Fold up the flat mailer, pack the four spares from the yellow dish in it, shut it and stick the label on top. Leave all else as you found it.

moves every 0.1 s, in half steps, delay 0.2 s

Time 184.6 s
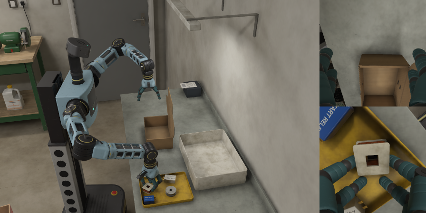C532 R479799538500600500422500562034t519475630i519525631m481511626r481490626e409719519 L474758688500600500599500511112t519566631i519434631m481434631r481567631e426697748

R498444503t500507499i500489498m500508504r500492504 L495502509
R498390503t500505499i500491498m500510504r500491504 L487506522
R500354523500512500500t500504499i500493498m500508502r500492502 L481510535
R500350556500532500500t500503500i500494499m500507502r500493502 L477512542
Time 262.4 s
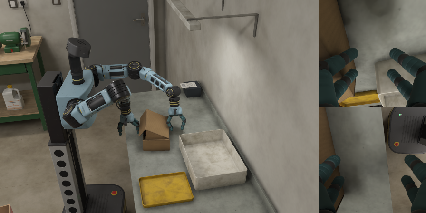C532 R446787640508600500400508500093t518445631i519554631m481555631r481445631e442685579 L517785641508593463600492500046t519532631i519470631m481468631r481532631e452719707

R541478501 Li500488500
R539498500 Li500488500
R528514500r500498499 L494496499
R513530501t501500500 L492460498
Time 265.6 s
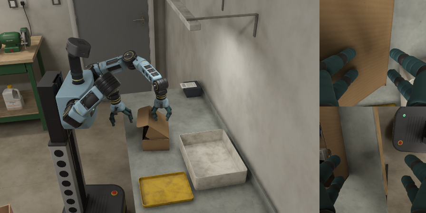C532 R435768640518598501402518500093t518445631i519554631m481555631r481445631e432674575 L494765640500600500600500501048t519532631i519468630m481469631r481532631e449699701

R524488503
hold
L497500501m500497500
hold
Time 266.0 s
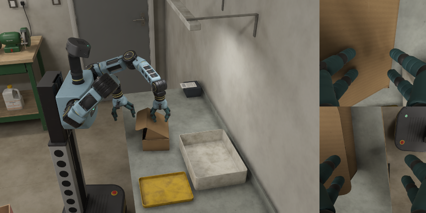C532 R440760640520598500402520499093t518445631i519554631m481555631r481445631e430673571 L492767640500600500600500501048t519532631i519468631m481468631r481532631e449699702

hold
R498500499
hold
R496502500
R482514499501498505500
R470530499500498512500
R469550498502498517500
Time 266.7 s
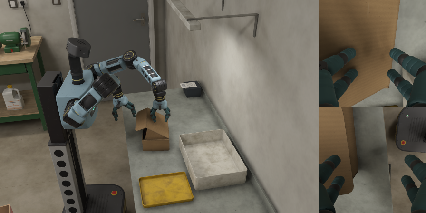C532 R440760640520598500402520499093t518445631i519554631m481555631r481445631e430673571 L492767641500600500600500501048t519532631i519468631m481468631r481532631e449700702

R478562498499500521500
R493562500500500516500
R504552500500500512500 Lm500498499
R513538501
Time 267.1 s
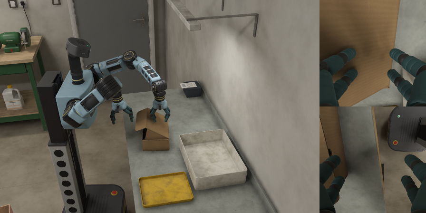C532 R436770639510600500400510499093t518445631i519554631m481555631r481445631e435677573 L492767641500600500600500501048t519532631i519468631m481467631r481532631e449700702

R516528500501500503500
R516524500 Lm500499500
R516524500 Lm500500501
R516526500499500497500 Lm500501501
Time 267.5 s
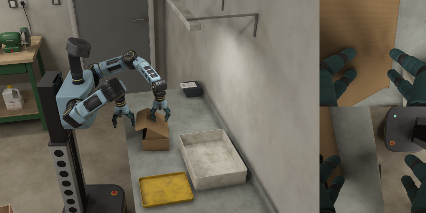C532 R439776640507600500400507499093t518445631i519554631m481555631r481445631e438681575 L492767641500600500600500501048t519532631i519468631m481467630r481532631e449700702

R518528501500500496500
R525524501502500489500
R530520501502500485500
R534514501501500479500
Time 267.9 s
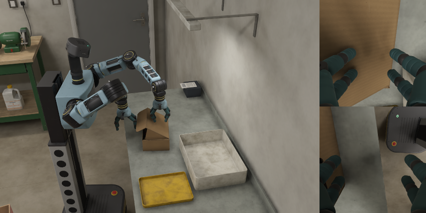C532 R441780640508600500400508499092t518446631i519554631m481555631r481446631e440682576 L492767641500600500600500501048t519532631i519468631m481468631r481532631e449700702

R532510500501500479500t500498500
R525504501500500484500 Li500497500
Rt500496499r500496499e494490510 Li500496500m500496501
Rt500496499 Li500495500
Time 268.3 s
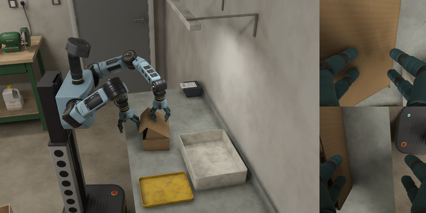C532 R447783640519598501402519499090t518448632i519554631m481555631r481448631e439681580 L492767641500600500600500501045t519532631i519471631m481470631r481532631e449700702

Rt500495499 Li500495500m500495501
Rr500496499 Li500495500
Rt500495499r500496499 Li500495500m500494500
R505498499t500495499r500496499 Li500495500
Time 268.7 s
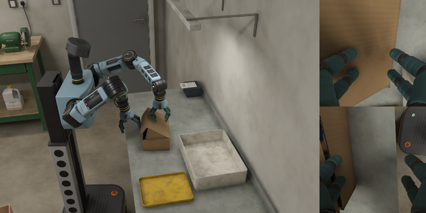C532 R448783640520598501402520499091t518447631i519554631m481555631r481447631e439681581 L492767641500600500600500501047t519532631i519469631m481470631r481532631e449699702

R516498500r500495499 L499502502i500494500
R526498499499500497500t501495498 Li500494501m500493501
R530498501
R527500502499500495500t500495499 L497504501
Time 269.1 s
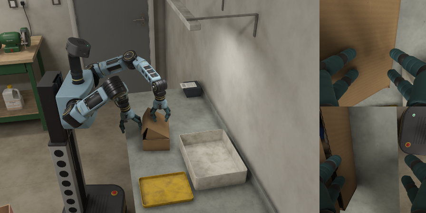C532 R450783640520598501402520499092t518446631i519554631m481555631r481446631e439681580 L493767641500600500600500501048t519532631i519468630m481469631r481532631e449699702

R520502502500500493500 L493506500
R512504500500500493500r500497500 L490510501
R504506500500500493500 L487512502
R498506499501500494500 L486516501
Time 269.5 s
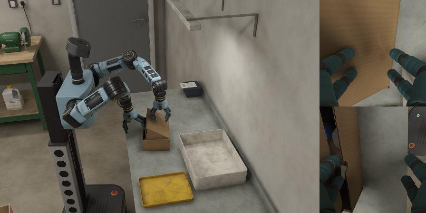C532 R454784640523597500403523499094t519444631i519554631m481555631r481444631e440682581 L492768641500600500600500501050t519532631i519466631m481467631r481532631e449700702

R496504500501500494500t500498500r500499500 L486518501i500498501
R491502499501500494500 L487518499
R486498501 L487516499
R477488500500500500500t500498499r500499499 L488514500i500499500m500497500
